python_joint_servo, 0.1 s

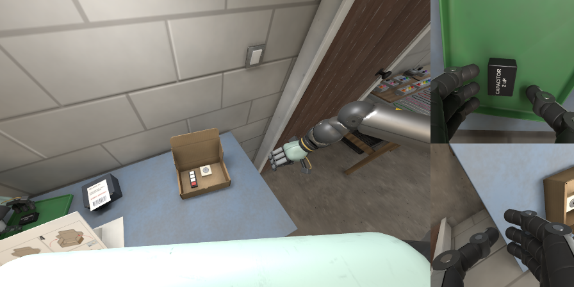R joints 98 76 -110 121 -61 10 44, 426 -285 161, 5 38 -92, -2 93 38, 7, tips 0 -13 145, 23 12 146, 0 12 146, -23 12 146. L joints 83 85 -118 57 -59 11 85, 295 795 47, -5 12 -99, -95 -32 1, 56, tips 0 38 145, 23 -35 147, 0 -35 147, -23 -35 147. Torso joints 787. Base. Head -3 52. Camera 128 -3 706, 61 -3 -79, -5 -100 0
right.servo_j([1.711, 1.329, -1.912, 2.109, -1.070, 0.168, 0.767])
right.gripper.move(0.007)
right.move_thumb(0.000, -0.013, 0.145)
right.move_index(0.023, 0.012, 0.146)
right.move_middle(0.000, 0.012, 0.146)
right.move_ring(-0.023, 0.012, 0.146)
left.servo_j([1.444, 1.490, -2.059, 0.987, -1.030, 0.185, 1.483])
left.gripper.move(0.056)
left.move_thumb(0.000, 0.038, 0.145)
left.move_index(0.023, -0.035, 0.147)
left.move_middle(0.000, -0.035, 0.147)
left.move_ring(-0.023, -0.035, 0.147)
torso.move(0.787)
base.move(0.000, 0.000, 0.000)
head.move(-0.054, 0.906)

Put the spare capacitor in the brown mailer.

right.servo_j([1.711, 1.328, -1.912, 2.107, -1.070, 0.169, 0.766])
right.gripper.move(0.008)
right.move_thumb(0.000, -0.014, 0.145)
right.move_index(0.023, 0.012, 0.147)
right.move_middle(0.000, 0.012, 0.147)
right.move_ring(-0.023, 0.012, 0.147)
left.servo_j([1.386, 1.466, -2.075, 0.977, -0.963, 0.219, 1.520])
left.move_thumb(0.000, 0.039, 0.145)
left.move_index(0.023, -0.036, 0.147)
left.move_ring(-0.023, -0.036, 0.147)
head.move(-0.057, 0.904)
